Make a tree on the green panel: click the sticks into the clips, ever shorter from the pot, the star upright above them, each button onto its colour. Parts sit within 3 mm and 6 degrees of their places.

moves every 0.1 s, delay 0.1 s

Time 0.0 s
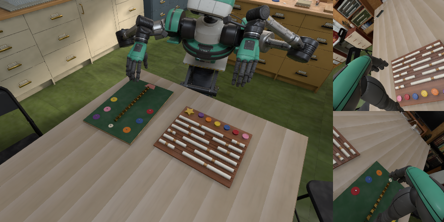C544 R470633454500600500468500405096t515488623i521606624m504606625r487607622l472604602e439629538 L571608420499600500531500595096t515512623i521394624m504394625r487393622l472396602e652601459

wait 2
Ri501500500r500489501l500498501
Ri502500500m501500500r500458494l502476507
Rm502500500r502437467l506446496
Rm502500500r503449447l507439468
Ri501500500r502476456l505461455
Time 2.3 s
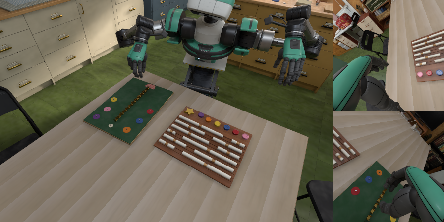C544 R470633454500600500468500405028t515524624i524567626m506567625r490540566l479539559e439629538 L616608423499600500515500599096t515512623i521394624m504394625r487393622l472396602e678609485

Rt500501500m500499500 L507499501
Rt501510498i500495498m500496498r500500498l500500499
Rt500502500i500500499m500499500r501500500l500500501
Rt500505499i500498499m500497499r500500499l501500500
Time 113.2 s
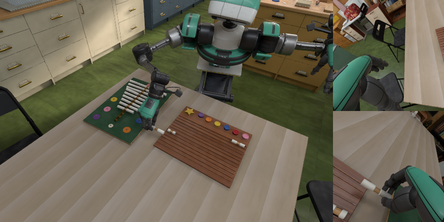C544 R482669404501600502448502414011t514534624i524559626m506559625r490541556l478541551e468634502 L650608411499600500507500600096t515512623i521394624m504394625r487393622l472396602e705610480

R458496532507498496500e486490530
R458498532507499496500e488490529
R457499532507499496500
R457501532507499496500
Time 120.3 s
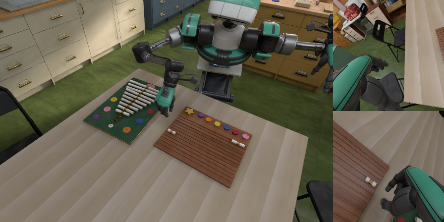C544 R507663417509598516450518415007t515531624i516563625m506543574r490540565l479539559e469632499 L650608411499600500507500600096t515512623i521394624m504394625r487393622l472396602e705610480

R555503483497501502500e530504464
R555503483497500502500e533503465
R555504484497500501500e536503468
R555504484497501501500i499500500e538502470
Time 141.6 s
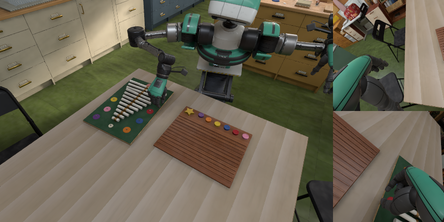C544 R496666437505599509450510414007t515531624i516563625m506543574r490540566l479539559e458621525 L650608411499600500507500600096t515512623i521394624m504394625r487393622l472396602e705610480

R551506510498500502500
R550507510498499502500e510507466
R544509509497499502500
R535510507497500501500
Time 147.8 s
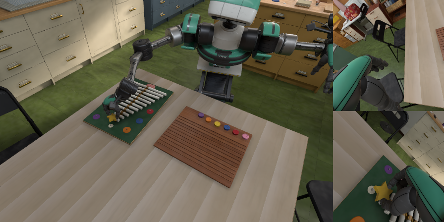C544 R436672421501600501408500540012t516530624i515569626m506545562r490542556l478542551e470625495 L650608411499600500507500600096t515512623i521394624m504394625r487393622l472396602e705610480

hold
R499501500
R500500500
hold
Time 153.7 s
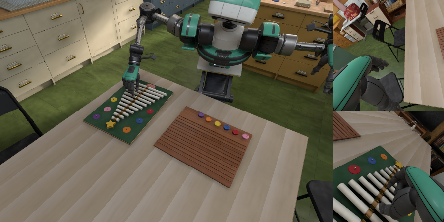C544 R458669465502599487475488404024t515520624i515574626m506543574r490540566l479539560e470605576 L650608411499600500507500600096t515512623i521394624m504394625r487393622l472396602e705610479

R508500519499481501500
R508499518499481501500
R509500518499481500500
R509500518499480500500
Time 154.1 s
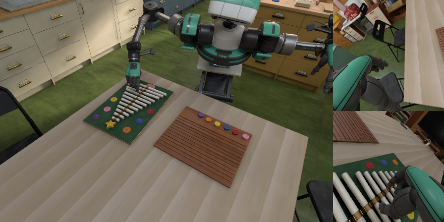C544 R462669473504599486502486401024t515520624i515574626m506543574r490540566l479539560e475605582 L650608411499600500507500600096t515512623i521394624m504394625r487393622l472396602e705610480

R509500518499480501500
R509500518499480501500
R509501519499481501500
R509501519499481501500
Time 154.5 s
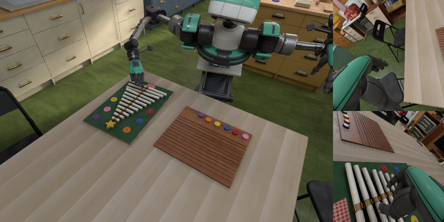C544 R466669481507599485530484406024t515520624i515574626m506543574r490540566l479539560e478610587 L650608411499600500507500600096t515512623i521394624m504394625r487393622l472396602e705610480

R509501518499481501500
R508502517500481501500
R506503514500482501500
R505503511500485500500
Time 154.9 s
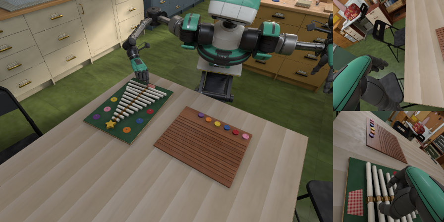C544 R470670488510599486554483418024t515520624i515574626m506543574r490540566l479539560e480614589 L650608411499600500507500600096t515512623i521394624m504394625r487393622l472396602e705610480

R503504507500489500500e497506497
R502503504500493500500
hold
hold
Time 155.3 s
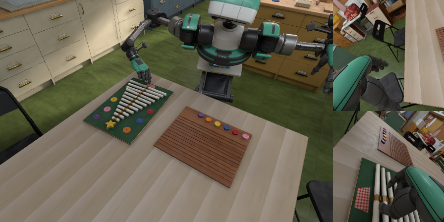C544 R471671491512598487566483427024t515520624i515574626m506543574r490540566l479539560e479616588 L650608411499600500507500600096t515512623i521394624m504394625r487393622l472396602e705610480

hold
Rt504501500i500502500m500500502
Rt529516498i500523498m499500514r500499505l500500501
Rt549537485i503543490m497529546r499507531l500500514
Rt547556468i509555480m497581544r494547553l492522540
Rt520563456i509545475m499602515r494592534l483565537
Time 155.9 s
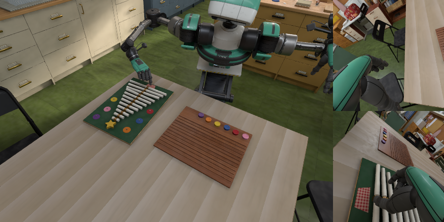C544 R471671491512598487566483427022t544534623i515596624m505545594r489539576l479538563e479616588 L650608411499600500507500600096t515512623i521394624m504394625r487393622l472396602e705610480

Rt492552461i508526481m501577486r494592502l481577513
Rt484530478r496556482l487561486
Rt493510492i501500501m500507494l496525484
Rt497494506i494477518m499479513r500494504l499507494
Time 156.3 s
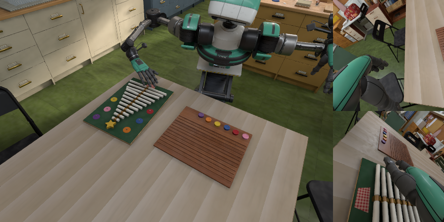C544 R471671491512598487566483427028t561601575i526641599m504646609r483636606l460613594e479616588 L650608411499600500507500600096t515512623i521394624m504394625r487393622l472396602e705610480

Rt495479513i491445529m499431515r502457517l502484510
Rt483465513i492420522m501403482r505414498l510442513
Rt472456503i498430507m503423454r506415461l517422483
Rt472462494i501458497m502465454r505448451l514440460
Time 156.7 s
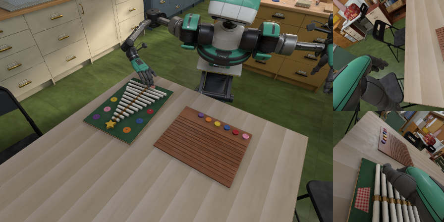C544 R471671491512599487566483426000t551584587i516591628m504578621r485592620l463598601e479616588 L650608411499600500507500600096t515512623i521394624m504394625r487393622l472396602e705610480

Ri501485497l510476464
Rt491489496i500496499m500500493l504497485
Rr500499494l501500495
R500505501500500501500t498498499m500500499r500500495l500501496
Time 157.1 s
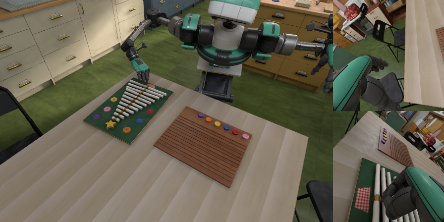C544 R471671491512598487566483426000t525546583i517550625m506543575r490540571l477538564e479616588 L650608411499600500507500600096t515512623i521394624m504394625r487393622l472396602e705610480

R501513501501500502500t499499499
R501516501t499499499
R501513500t499500498
R500509500t499500499
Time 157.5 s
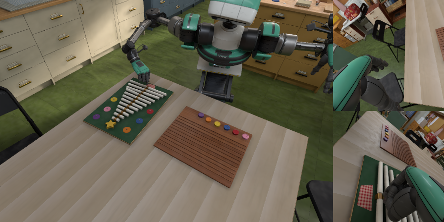C544 R471675491510599488566484426000t523544581i517547624m506544574r490540566l477539560e479616587 L650608411499600500507500600096t515512623i521394624m504394625r487393622l472396602e705610480

R500507501t499500499
R500506501t499500500
R500506500
R500508500
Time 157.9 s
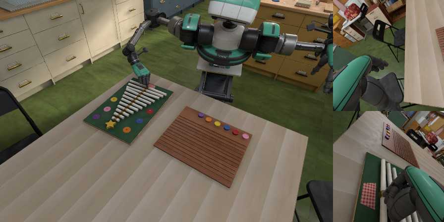C544 R472678491510599488566484426000t522544580i517547624m506544574r490540566l477539560e478616587 L650608411499600500507500600096t515512623i521394624m504394625r487393622l472396602e705610480

R499510500i499502501
R499512501
Ri499504501
hold
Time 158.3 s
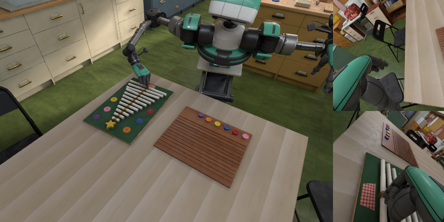C544 R472679491510599487566484427000t521544580i518545623m506544574r490540566l477539560e478616587 L651608411499600500507500600096t515512623i521394624m504394625r487393622l472396602e705610480

Ri499505502
Ri499505502
R498506502
R498494502i499506502
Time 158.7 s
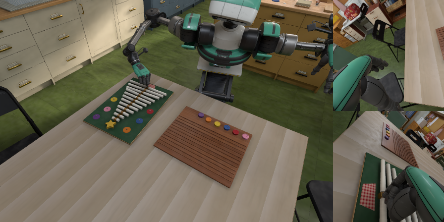C544 R472679491510599487566484426000t521544580i518545624m506544574r490540566l477539560e478616587 L651609411499600500507500600096t515512623i521394624m504394625r487393622l472396602e705610480

R496489494501503500500
R491490483500508500500i500501500
R491498482500508500500i500498500
R495504490
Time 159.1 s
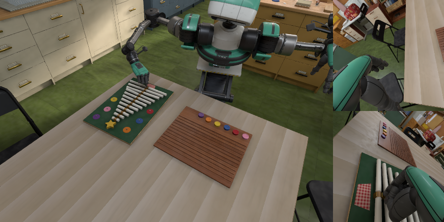C544 R470676488509599488562485423000t521544580i517550625m506544574r490540566l477539560e477615586 L650608411499600500507500600096t515512623i521394624m504394625r487393622l472396602e705610479

R498507497
R499507500
R500507500i500499500
R501506500
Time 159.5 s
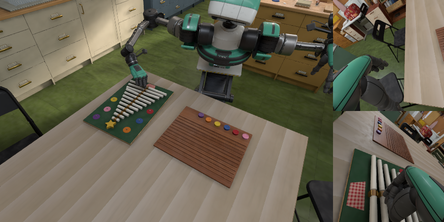C544 R468678485509599488559485421000t521544580i517548624m506544574r490540566l477539560e475615584 L650608411499600500507500600096t515512623i521394624m504394625r487393622l472396602e705610479

R500508501i500499500
R500511501i500502501
R500512501
hold
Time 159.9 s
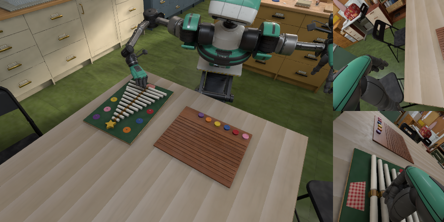C544 R468679485509599487559484421000t521544580i518545624m506543574r490540566l477539560e475615583 L650608411499600500507500600096t515512623i521394624m504394625r487393622l472396602e705610480

R499512502
hold
Ri499504501
R500506502
R500494502
R497489495i499505502
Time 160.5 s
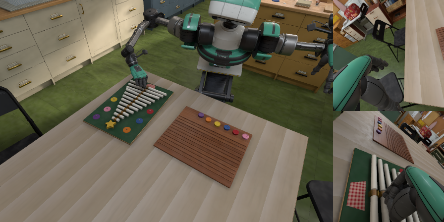C544 R468679485509599487559484421000t521544580i518546624m506544574r490540566l477539560e475615584 L650609411499600500506500600096t515512623i521394624m504394625r487393622l472396602e705610480

R491490483i499504501
R491498480i500502501
R494505488
R498508497
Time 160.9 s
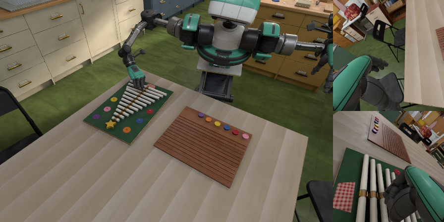C544 R465676479509599488559485421000t521544580i517547624m506544574r490540566l477539560e472615579 L650608411499600500507500600096t515512623i521394624m504394625r487393622l472396602e705610480

R500507501e500505500
R501507501e500504500
R500506500
R500509500
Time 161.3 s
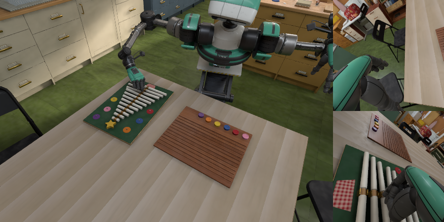C544 R465678479509599487559484421000t521544580i518548624m506543574r490540566l477539560e471617578 L650608411499600500507500600096t515512623i521394624m504394625r487393622l472396602e705610480

R500512500
R499513501
Ri499503501
hold
Ri499504501
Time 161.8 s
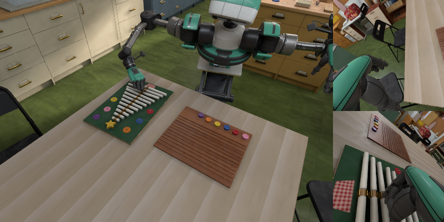C544 R466679479509599486559484421000t521544580i518546624m506543574r490540566l477539560e471616578 L651608411499600500507500600096t515512623i521394624m504394625r487393622l472396602e705610480

hold
R499507502
R499495502i499503501
R496489494i499503501
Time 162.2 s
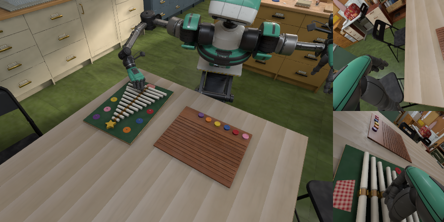C544 R465679479509599487559484421000t521544580i517547624m506544574r490540566l477539560e471616578 L650609411499600500506500600096t515512623i521394624m504394625r487393622l472396602e705610480

R491490482
R490498480i500502501
R494505489i500501500
R498507498
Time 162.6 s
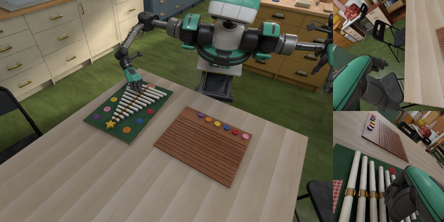C544 R462676473509599488559485421000t521544580i517548625m506544574r490540566l477539560e468616573 L650608411499600500507500600096t515512623i521394624m504394625r487393622l472396602e705610480

R500507501
R500507501
R500507500
R500509500i499503501
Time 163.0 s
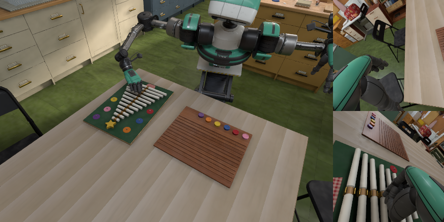C544 R462678473509599487559484421000t521544580i517547624m506543574r490540566l477539560e467616572 L650608411499600500507500600096t515512623i521394624m504394625r487393622l472396602e705610480

R499512500
R499513501
Ri499504502
hold
